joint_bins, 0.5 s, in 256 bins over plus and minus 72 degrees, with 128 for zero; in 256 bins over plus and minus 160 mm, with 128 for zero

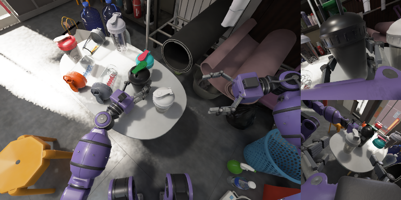R joints 29 47 22 104 -63 86 91, 494 -235 604, 8 95 -31, 98 -3 17, 127. L joints 33 13 -4 104 94 -24 91, 627 17 523, 77 -64 0, -63 -77 -7, 78. Torso joints 136. Camera 258 -4 1026, 47 -3 -88, -7 -100 0

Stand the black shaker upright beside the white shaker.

128 128 128 128 128 128 128 255 128 127 129 126 131 127 124 125 128
